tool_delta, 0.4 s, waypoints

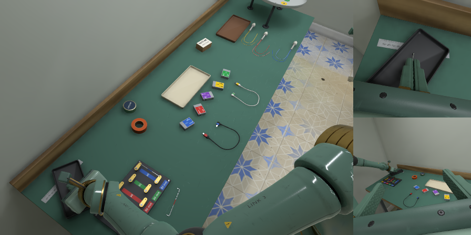R 582 394 602, -100 7 -6, -7 -6 100, 110. L -247 752 284, -63 68 37, 53 2 85, 1. Camera 778, 8 80 60, 100 -9 0

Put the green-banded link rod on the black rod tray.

R499500500 L500500500499499500529
